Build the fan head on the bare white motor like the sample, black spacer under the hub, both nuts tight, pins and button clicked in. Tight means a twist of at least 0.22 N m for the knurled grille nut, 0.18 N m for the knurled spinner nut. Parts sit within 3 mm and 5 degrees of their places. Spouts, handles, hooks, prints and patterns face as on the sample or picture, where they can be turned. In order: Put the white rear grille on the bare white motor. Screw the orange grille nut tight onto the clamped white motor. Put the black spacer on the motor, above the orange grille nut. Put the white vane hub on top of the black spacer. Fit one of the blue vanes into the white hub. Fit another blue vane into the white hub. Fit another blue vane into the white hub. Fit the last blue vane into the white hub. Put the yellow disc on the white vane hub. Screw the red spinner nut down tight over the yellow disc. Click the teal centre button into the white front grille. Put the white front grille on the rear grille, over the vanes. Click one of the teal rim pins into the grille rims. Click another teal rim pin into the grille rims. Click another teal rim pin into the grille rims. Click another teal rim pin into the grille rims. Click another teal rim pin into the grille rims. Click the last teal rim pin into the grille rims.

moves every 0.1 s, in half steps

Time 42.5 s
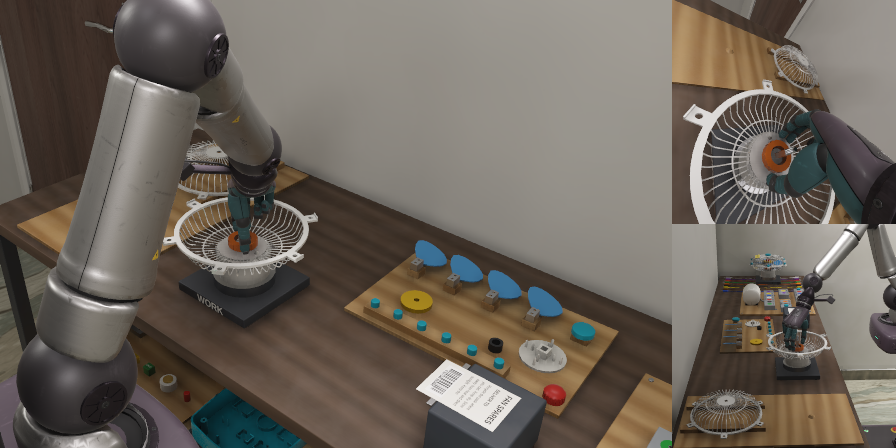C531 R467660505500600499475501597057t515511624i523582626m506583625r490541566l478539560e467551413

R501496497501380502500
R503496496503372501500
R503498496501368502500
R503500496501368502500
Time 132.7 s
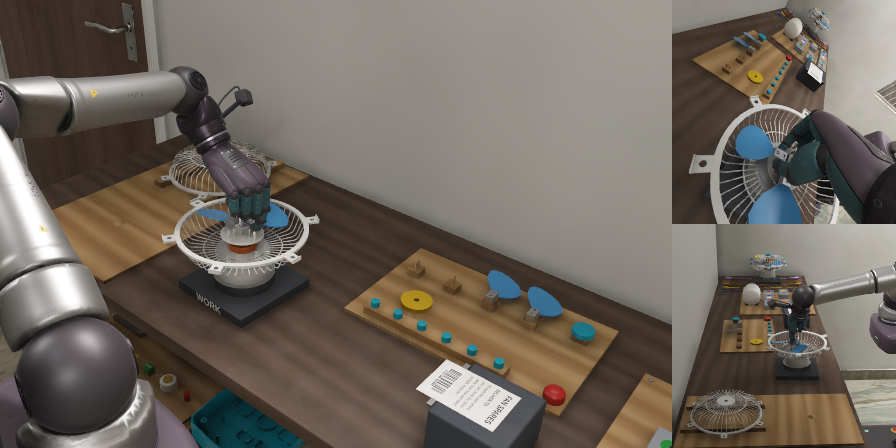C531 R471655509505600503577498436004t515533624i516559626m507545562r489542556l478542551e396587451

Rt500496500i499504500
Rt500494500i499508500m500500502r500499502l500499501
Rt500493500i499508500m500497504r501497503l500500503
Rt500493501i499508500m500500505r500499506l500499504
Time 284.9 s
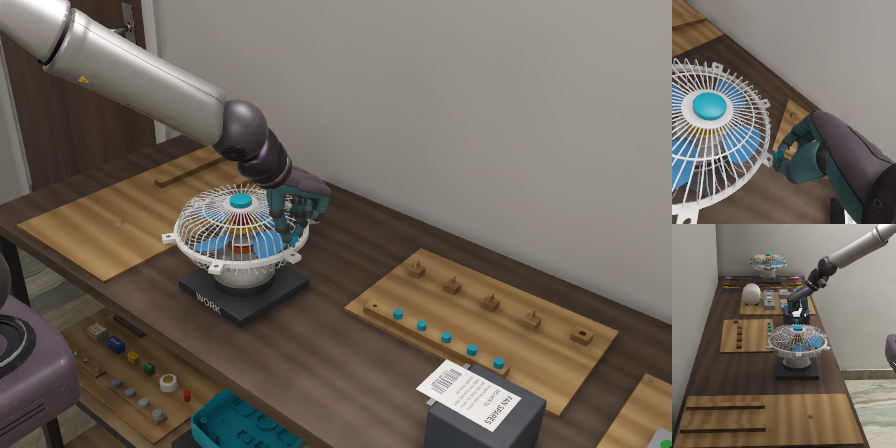C531 R489645485500600499567500574002t515535624i516559625m507545562r490542556l478542551e405544435

hold
R499500498
hold
R499504498500502500500
R497510499
R498514501
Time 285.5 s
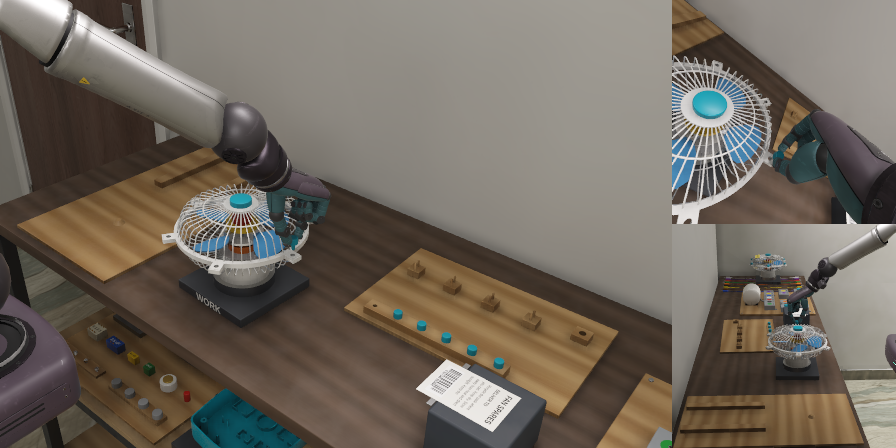C531 R489646485500600499568501574002t515535624i516559625m507545562r490542556l478542551e406544435

R498516501502500499500
R500512500
hold
hold
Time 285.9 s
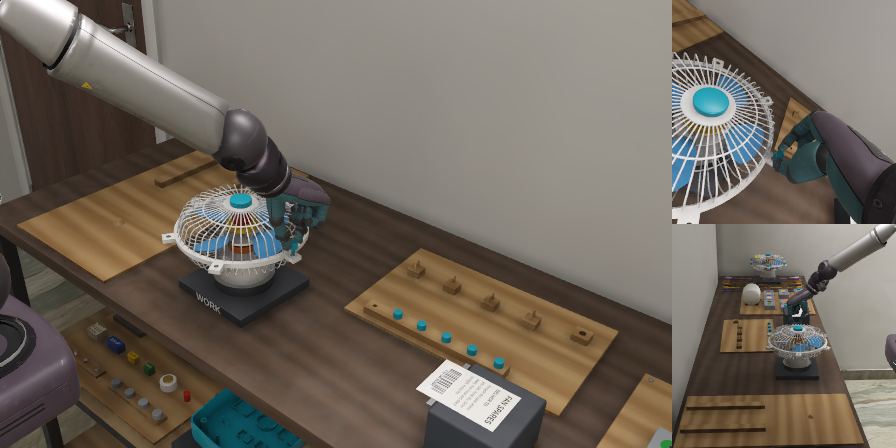C531 R489649485500600500568500574002t515535624i516559625m507545562r490542556l478542551e407544436

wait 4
R500500496
hold
hold
hold
R497504499
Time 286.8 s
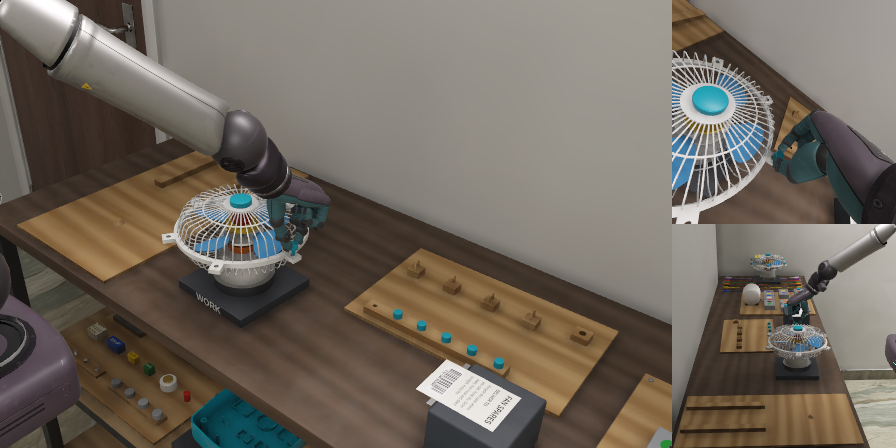C531 R489649485500600500568500574002t515535624i516559625m507545562r490542556l478542551e407544436

R497508499
R497510499
R499512498
R499514498
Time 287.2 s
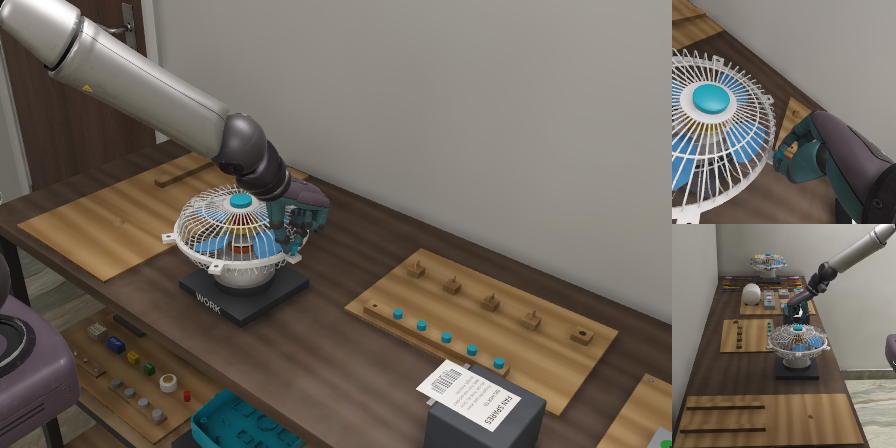C531 R489650485501600500568499574002t515535624i516559625m507545562r490542556l478542551e408545436

R499514498
hold
R497508499
hold
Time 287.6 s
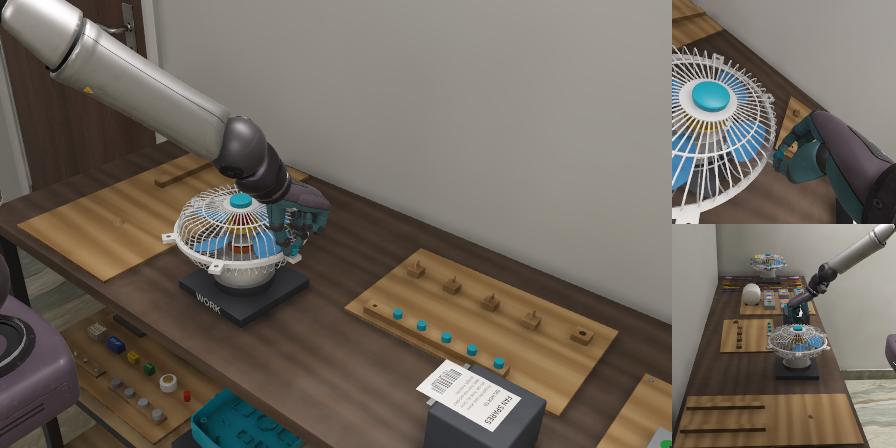C531 R489651485501600500568499574002t515535624i516559625m507545562r490542556l478542551e409545436

hold
R498504501
R498500501
R498498501
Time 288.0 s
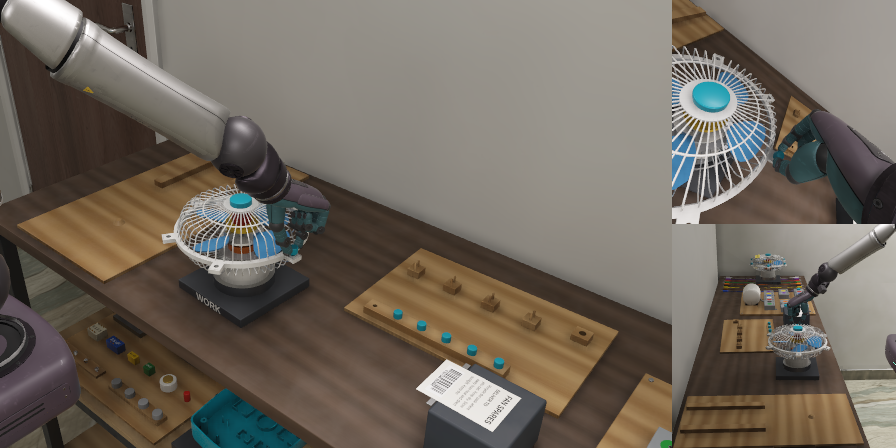C531 R489651485501600500568500574002t515535624i516559625m507545562r490542556l478542551e409545436

hold
hold
hold
Rt502511497i502490497r500501500
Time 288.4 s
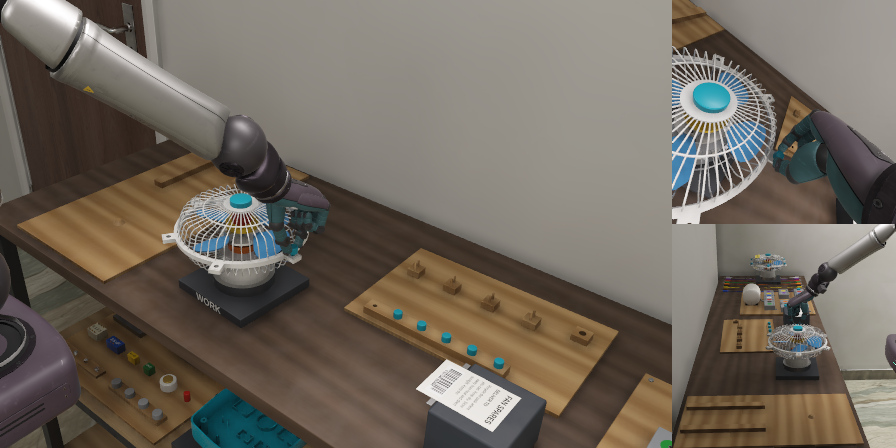C531 R489651485500600500568500574002t515535624i516559625m507545562r490542556l478542551e408545436

Rt501504499i501496499
Rt500499500i500501500r500499500
Rt500497500i499503500r500499500
Rt500497500i499503500
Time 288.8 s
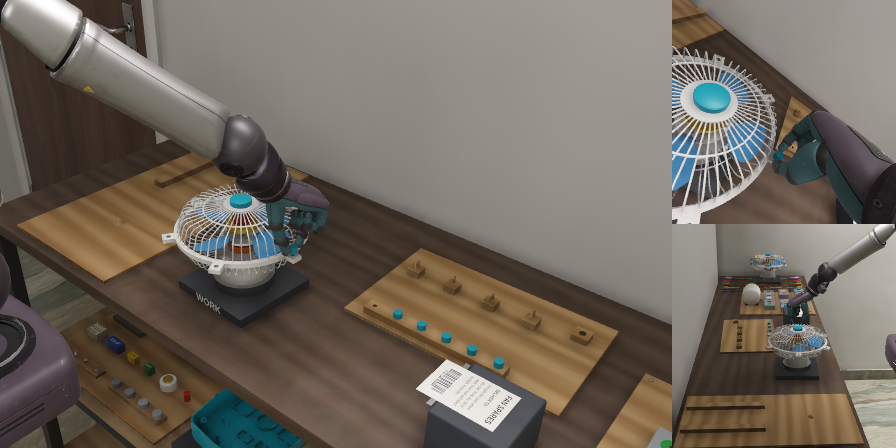C531 R489651485500600500568500574006t515532624i515561626m507545562r490542556l478542551e408545436

R499500498
Rm500500502r500500502l500499501
Rt500499500m500500504r500500504
R499498498m500499508r500499503l501498505
R499488498504500498500m500499504r500499506l500500504
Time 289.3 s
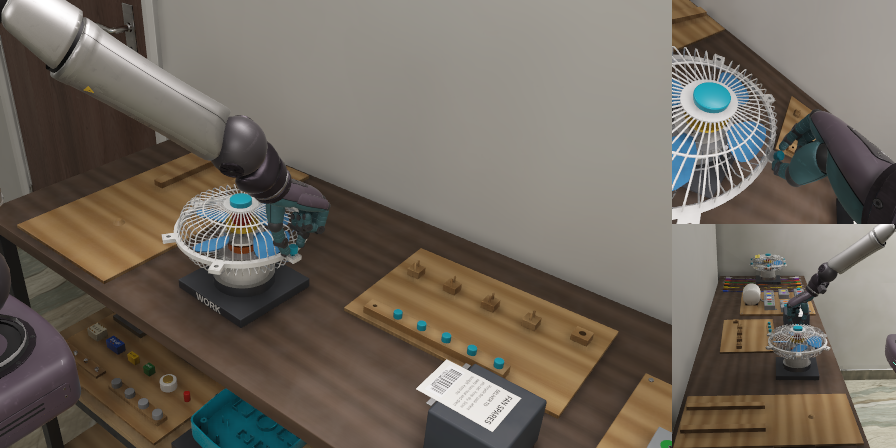C531 R489651485500600500568500574008t515531624i515563626m507545565r490541559l478541552e408545436

R498478496506500494500m500498505l500499503
R497472495514500488500m500499504r500500504l500500502
R496474493518500483500m499500505
R498484492516502484500m499500502r500500502l501500502
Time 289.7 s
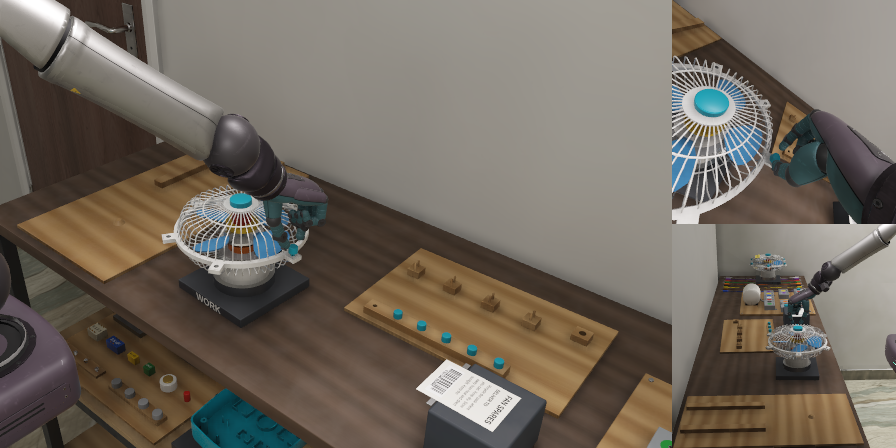C531 R489647485506600506567492574008t515530624i515563626m507543573r490541565l478540557e405544433

Rm500501502
hold
R500498500m500500501l500500501
hold
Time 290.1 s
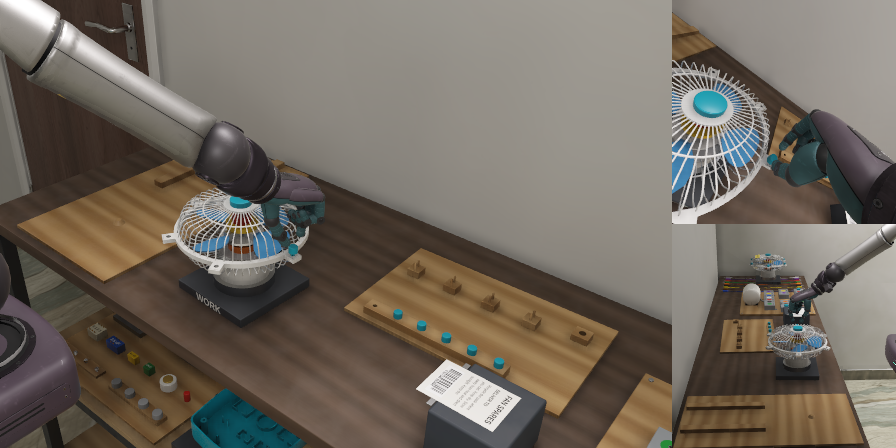C531 R489646485510599510567486573008t515530624i515563626m507544574r490540566l479540559e404544432

hold
Rt500505500i501494500
hold
Rt500505500i501493500
Rt500505500i501494500
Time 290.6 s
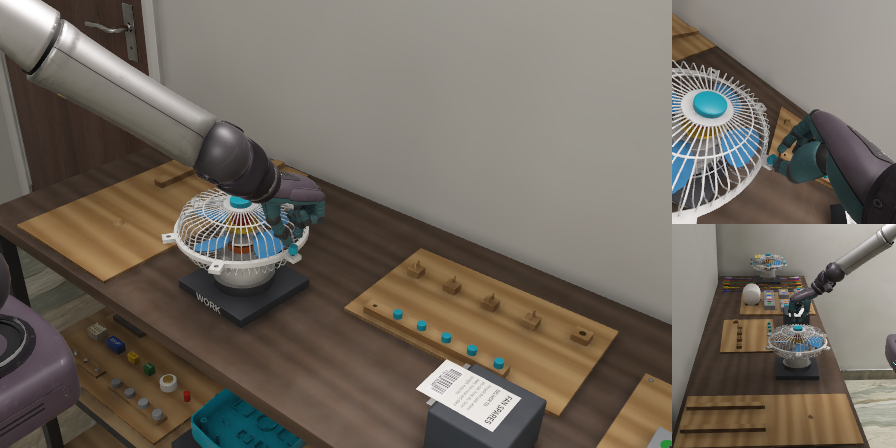C531 R489646485510599510567486573000t515535624i516557626m506543575r490540566l479540559e404544432

Rt500505500i501494499
Rt500505500
Rt500505500
Rt500503499i500496499m500500499
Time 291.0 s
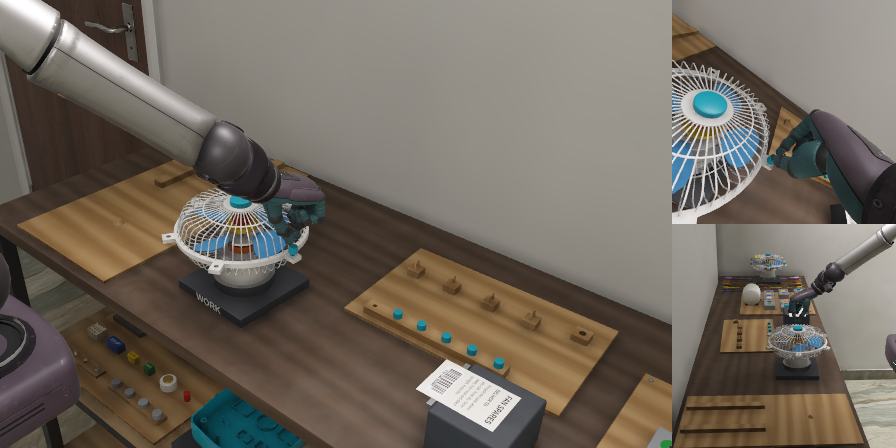C531 R489646485510599510567486573000t515540625i517552625m506543575r490540566l479540559e404544432

Rt501509497i501490497m500500497r500500498l500500499
Rt501504498i501494498r500500497l500500497
Rm500500497
Rm500500497r500500497l501500498
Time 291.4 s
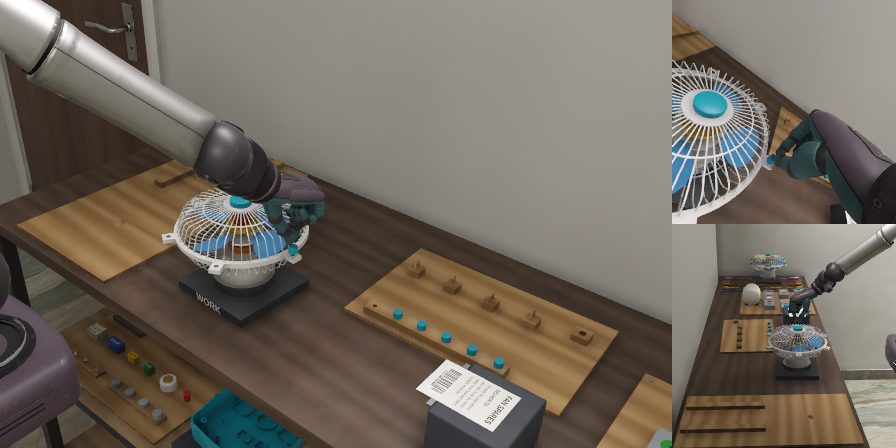C531 R489646485510599510567486573000t515540624i517551625m506543571r491540563l478540557e404544432

R499504498t500504499m500500497l501501498
R499528498r499501498
R499552498l500500499
R498550496t500504498
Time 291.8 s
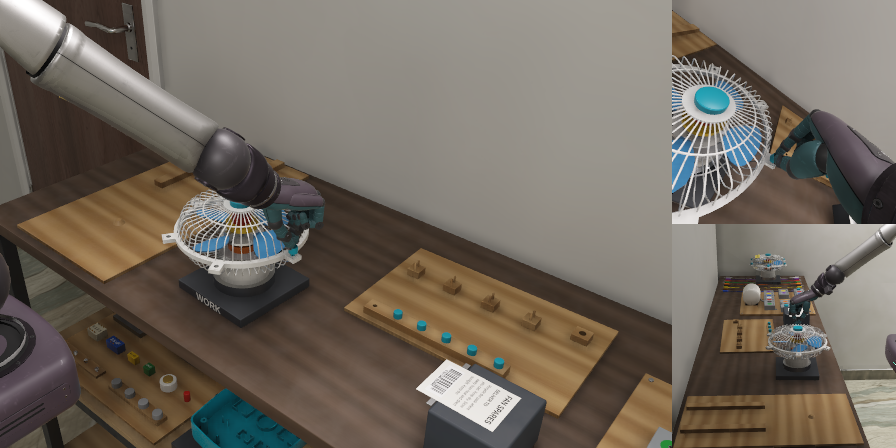C531 R489648485510599510567486573000t515540624i517551625m506543569r490541561l479540555e407544432

R496536497t501506498i501493498
Rt501507498i501491497
R502524499497500504500t501508498i501489496
R502524499t502509498i502488496m500501499r500500499
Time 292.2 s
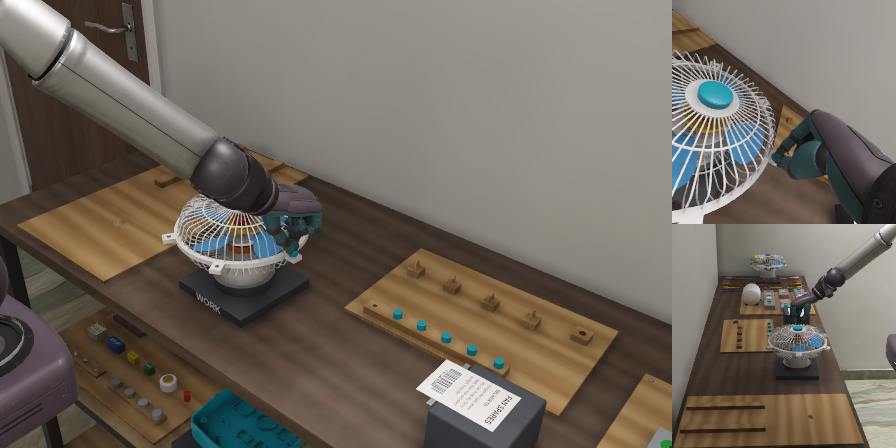C531 R489651485511599511567484572000t514542623i516552626m506543569r490541561l479540555e408544432

Rt502510497i502487495m500501498l500500499
Rt502511496i503485494r500501498l500501499
hold
R502516499t502509497i502486495
